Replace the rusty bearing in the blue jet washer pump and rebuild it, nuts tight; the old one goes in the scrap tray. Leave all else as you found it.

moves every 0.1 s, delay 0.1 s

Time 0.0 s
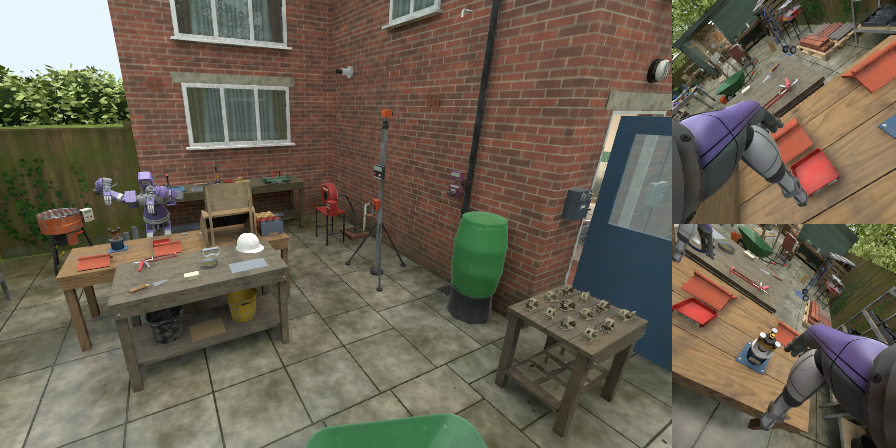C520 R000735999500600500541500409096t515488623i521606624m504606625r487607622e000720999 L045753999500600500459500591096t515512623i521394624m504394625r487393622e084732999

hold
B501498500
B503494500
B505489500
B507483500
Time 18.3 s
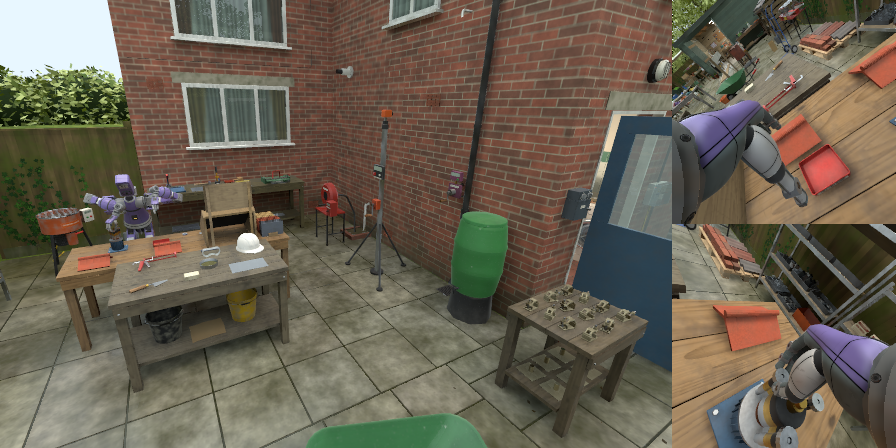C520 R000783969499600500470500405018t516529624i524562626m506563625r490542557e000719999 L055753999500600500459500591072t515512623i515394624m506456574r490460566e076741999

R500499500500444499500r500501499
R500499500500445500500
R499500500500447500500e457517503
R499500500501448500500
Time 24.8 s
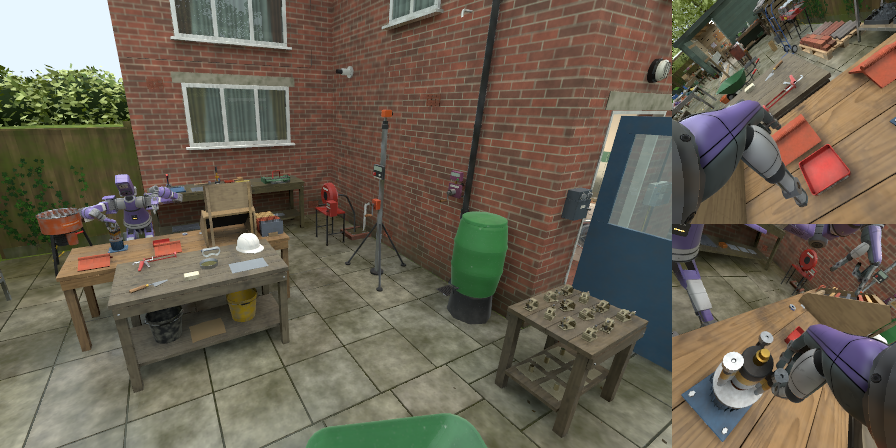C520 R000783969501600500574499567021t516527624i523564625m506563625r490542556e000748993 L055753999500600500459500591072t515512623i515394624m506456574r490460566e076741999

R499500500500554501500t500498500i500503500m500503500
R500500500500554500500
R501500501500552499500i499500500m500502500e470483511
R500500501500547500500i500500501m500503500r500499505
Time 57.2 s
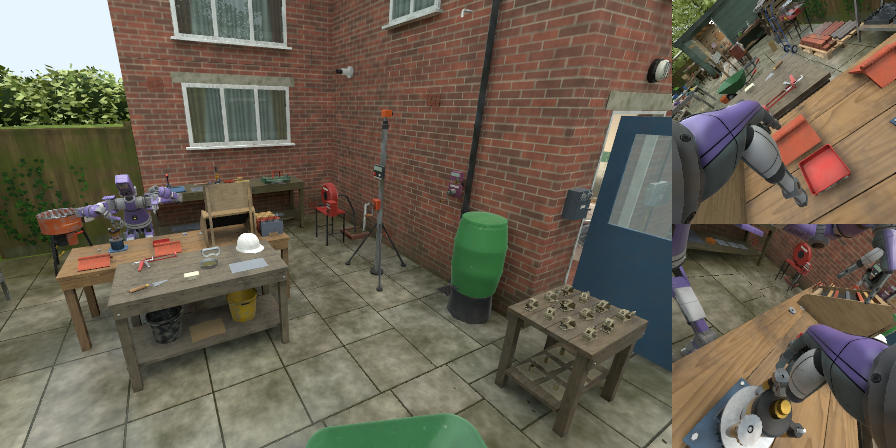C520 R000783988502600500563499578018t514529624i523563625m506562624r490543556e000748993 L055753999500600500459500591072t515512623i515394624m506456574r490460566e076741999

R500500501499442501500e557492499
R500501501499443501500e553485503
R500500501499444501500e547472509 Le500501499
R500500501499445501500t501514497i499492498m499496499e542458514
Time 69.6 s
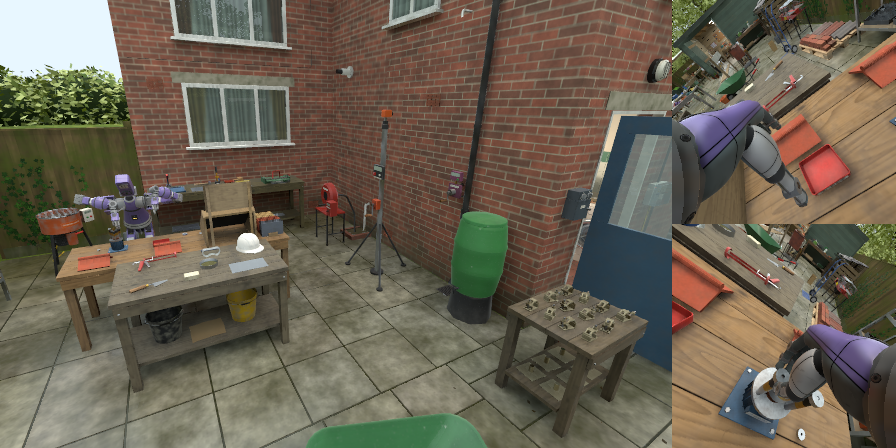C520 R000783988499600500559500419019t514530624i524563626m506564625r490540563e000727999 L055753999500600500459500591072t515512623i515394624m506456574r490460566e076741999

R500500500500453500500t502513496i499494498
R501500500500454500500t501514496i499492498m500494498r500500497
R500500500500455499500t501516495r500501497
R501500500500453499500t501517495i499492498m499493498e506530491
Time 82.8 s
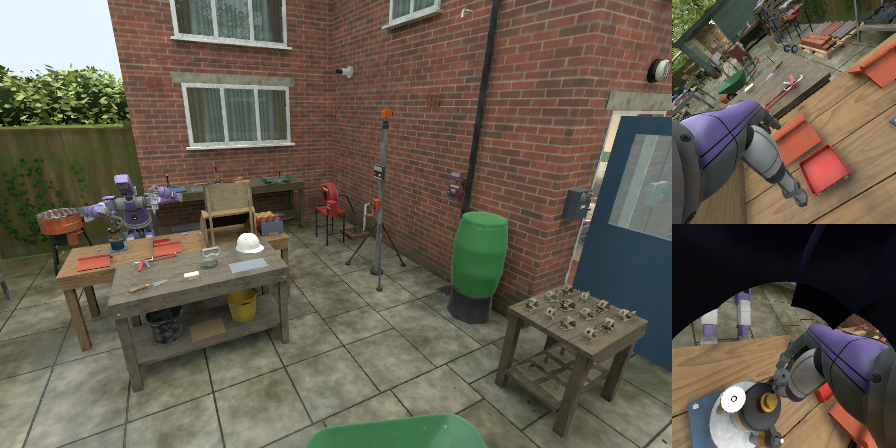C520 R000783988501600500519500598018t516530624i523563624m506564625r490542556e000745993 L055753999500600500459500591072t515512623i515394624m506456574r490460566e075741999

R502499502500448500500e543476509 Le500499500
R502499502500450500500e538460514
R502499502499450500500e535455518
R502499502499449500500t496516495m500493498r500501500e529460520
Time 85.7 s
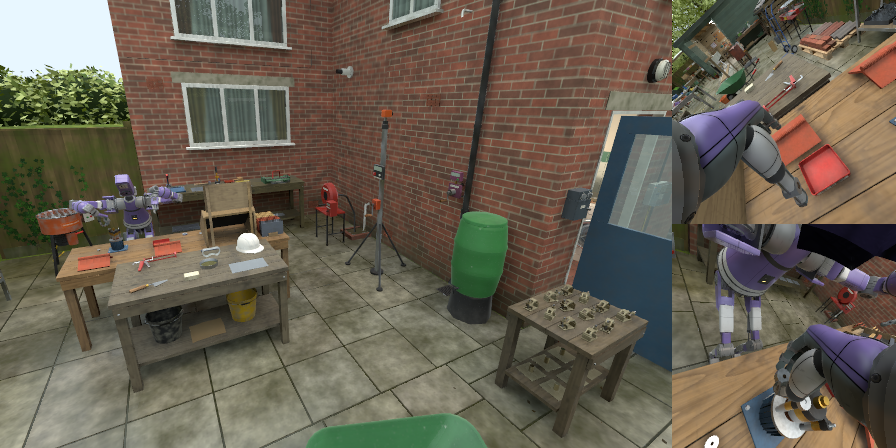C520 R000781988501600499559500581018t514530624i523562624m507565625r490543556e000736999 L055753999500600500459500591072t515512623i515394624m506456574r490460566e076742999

R491540500500548500500
R490541500500549500500
R490541500500548500500
R491540500500547500500
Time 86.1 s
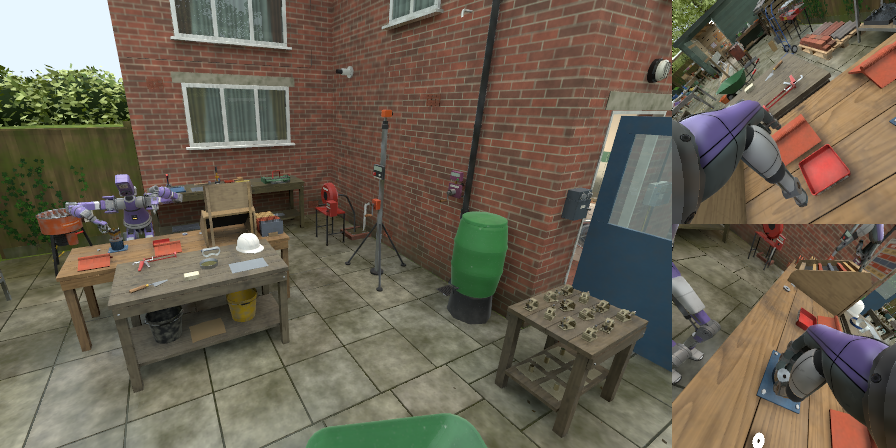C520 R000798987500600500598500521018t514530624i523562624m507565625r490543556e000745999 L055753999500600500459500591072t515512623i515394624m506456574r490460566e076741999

R492538500500545500500
R492534500499541500500
R492533500499538500500
R493533500500538500500e498515502 Le501500500
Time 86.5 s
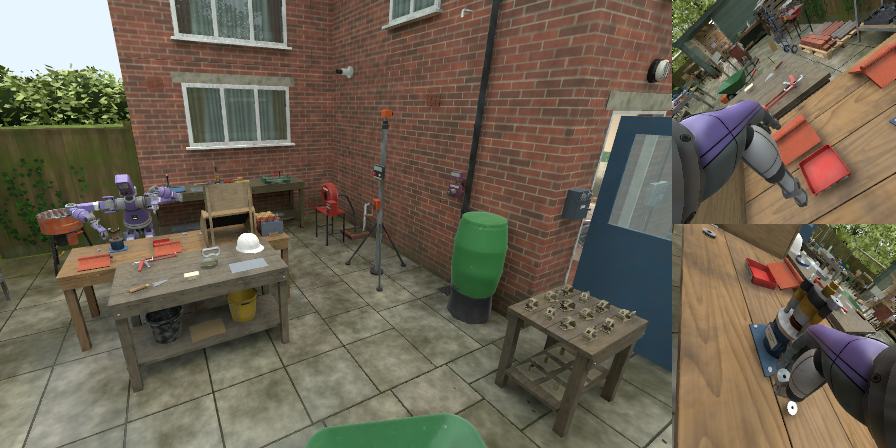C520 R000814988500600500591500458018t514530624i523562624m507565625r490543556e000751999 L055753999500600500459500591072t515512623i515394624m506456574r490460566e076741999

R493532500500538500500e504517497
R494530499499534500500e507516492
R496526499499526500500
R497522500499516500500
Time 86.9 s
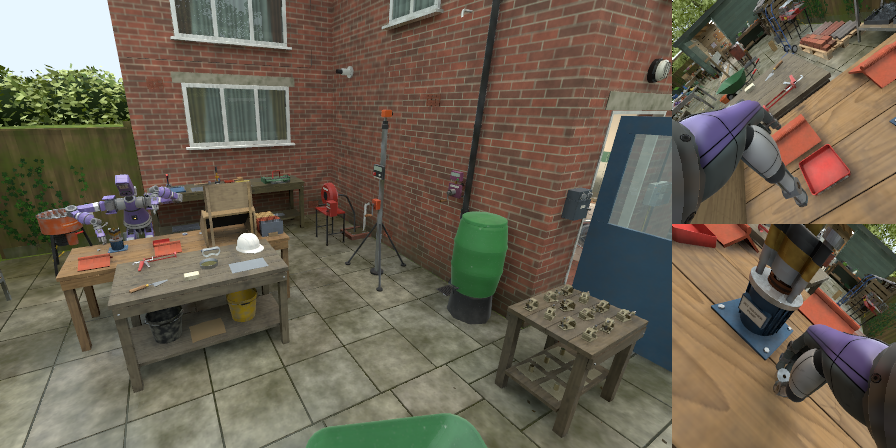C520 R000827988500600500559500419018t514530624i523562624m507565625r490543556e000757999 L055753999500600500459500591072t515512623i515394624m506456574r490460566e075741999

R498516500500508500500
R500509500t501510497i499497499m499493497
hold
hold
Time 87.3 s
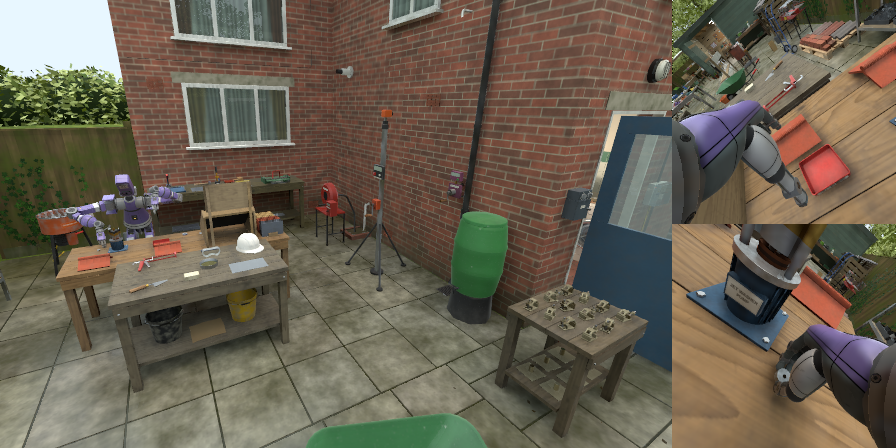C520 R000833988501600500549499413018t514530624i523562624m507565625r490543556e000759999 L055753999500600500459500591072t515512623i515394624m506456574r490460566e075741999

hold
Rt501505499i500498500m500497499
R500500499t499500500i501500500m501500500
Rt500499500i500501500m500501500
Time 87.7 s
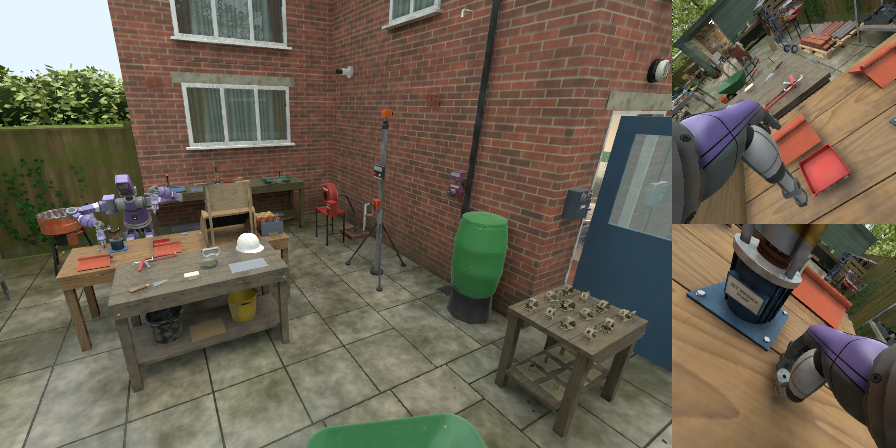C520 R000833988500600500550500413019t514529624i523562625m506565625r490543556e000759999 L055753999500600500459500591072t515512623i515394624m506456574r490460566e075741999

R500498500t500499500i500502500m500502500
R500489499500501500500t500498500i499503500m500502500
R502477497500505500500t500501500i499500500m500499500
R507465489500517501500t500496500i500504500m500504500r500500501
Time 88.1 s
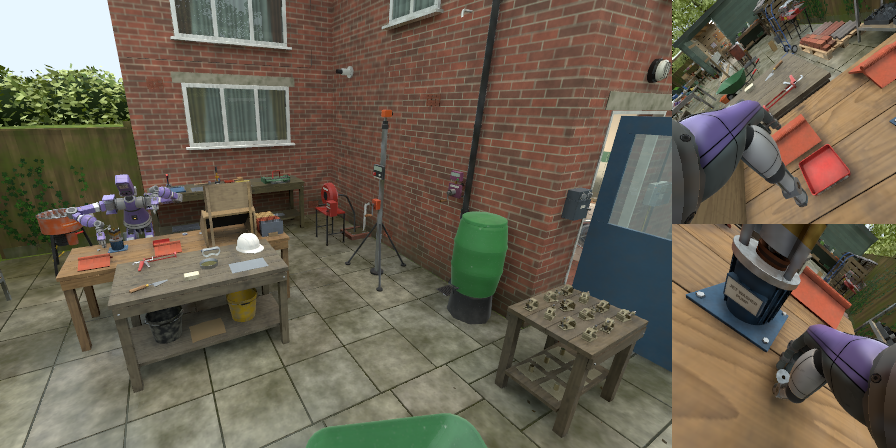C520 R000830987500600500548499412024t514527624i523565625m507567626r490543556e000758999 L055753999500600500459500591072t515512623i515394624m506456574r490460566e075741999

R512456480500531501500i501504500r500498505
R515452474500539500500t501496500i501505501r500497506e538486464
R516452472500542500500r500498507e546481462
R516452471500543501500r500499505e552480464
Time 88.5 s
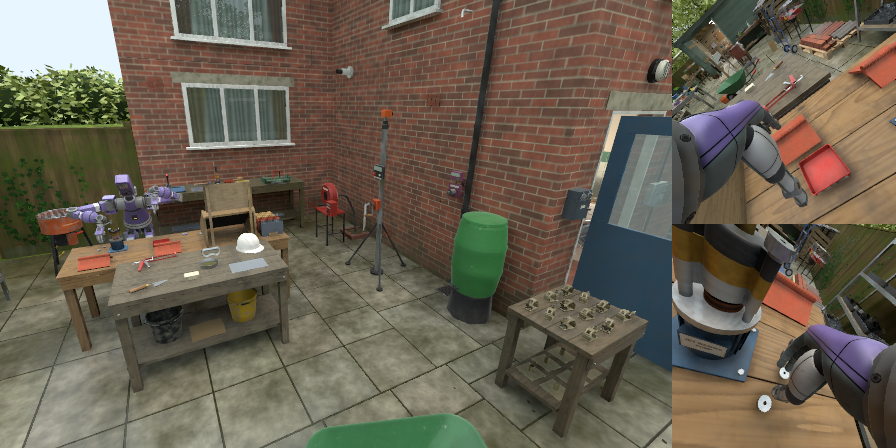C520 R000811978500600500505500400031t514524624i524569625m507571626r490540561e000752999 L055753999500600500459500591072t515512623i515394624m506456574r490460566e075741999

R516453472500543501500i500501500e556481469
R517452473500543501500r500500502e556471476 Le500501499
R517453474500542501500e555458485
R518452476500544501500e558448493
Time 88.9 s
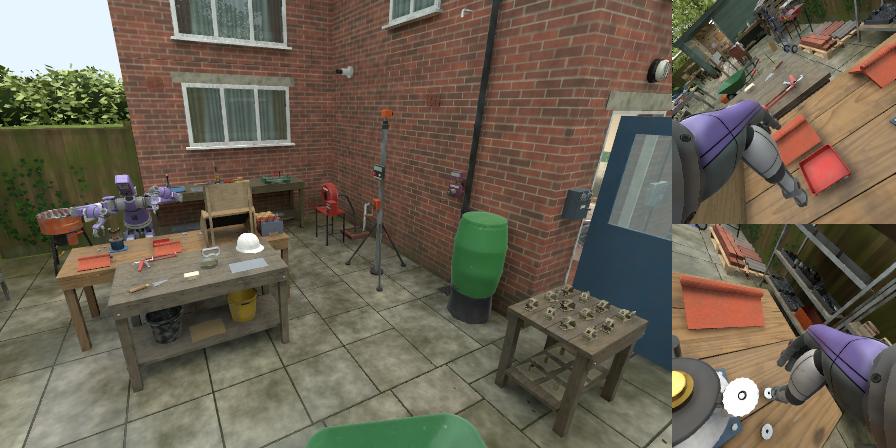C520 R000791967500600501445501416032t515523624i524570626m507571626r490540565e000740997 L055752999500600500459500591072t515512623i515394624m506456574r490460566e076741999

R518457484500545501500e558451501
R520466503499546500500e556452509
R522478522499546500500e553457515
R522488536499543500500e544467516
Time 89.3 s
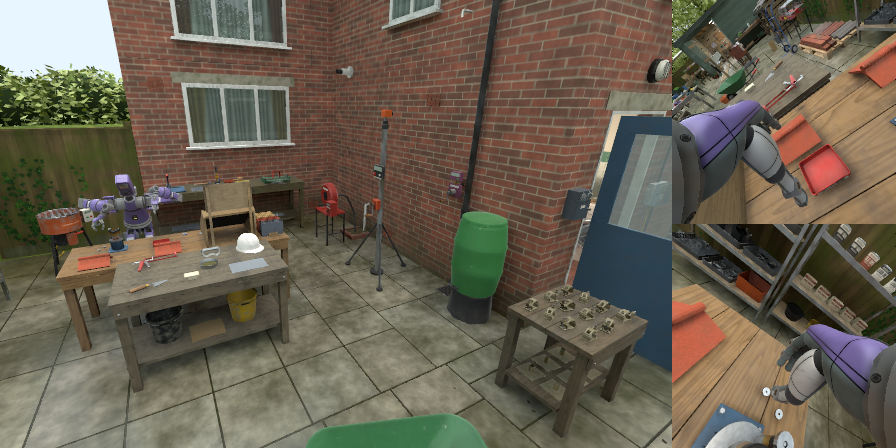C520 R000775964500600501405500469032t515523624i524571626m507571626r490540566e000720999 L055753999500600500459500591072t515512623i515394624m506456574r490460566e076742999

R521497541500539500500e532480513
R514506531501526500500e520490508
R507512518501514500500e515488509
R503510508501506500500e509490508
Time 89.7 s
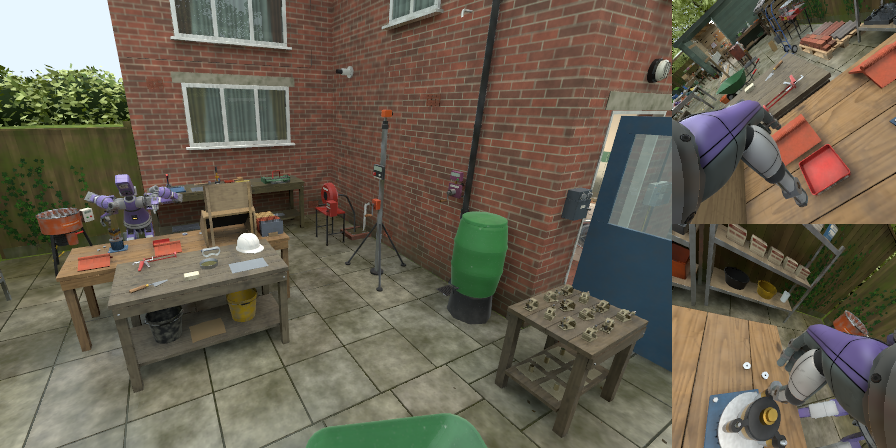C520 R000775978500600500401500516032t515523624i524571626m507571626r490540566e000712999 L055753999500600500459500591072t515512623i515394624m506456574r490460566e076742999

Re503496503
hold
hold
hold
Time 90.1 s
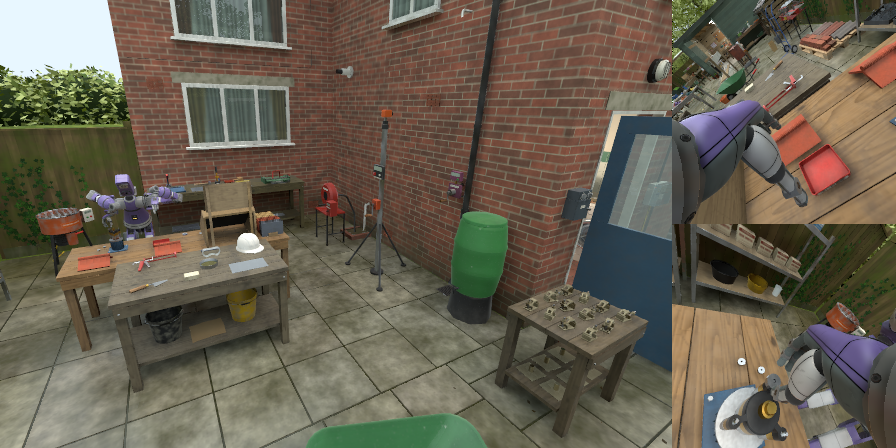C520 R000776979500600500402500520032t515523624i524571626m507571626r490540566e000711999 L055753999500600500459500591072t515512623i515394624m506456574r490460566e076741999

R500500501
hold
hold
hold
R499507500
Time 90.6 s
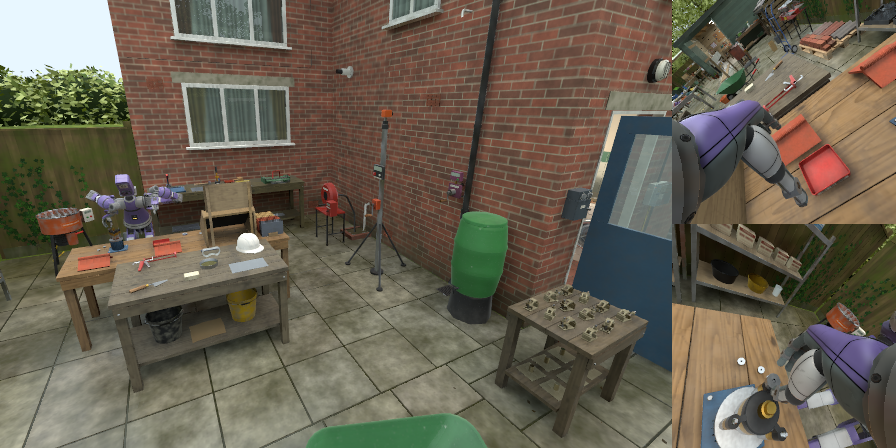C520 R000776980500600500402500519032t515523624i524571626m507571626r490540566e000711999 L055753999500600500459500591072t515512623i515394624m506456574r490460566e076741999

R499514501e502501500
R499517501e504500501
R500515500t500502500i500496500m500497500e504501501
R500509500t500508500i500494500m500494500e502501500
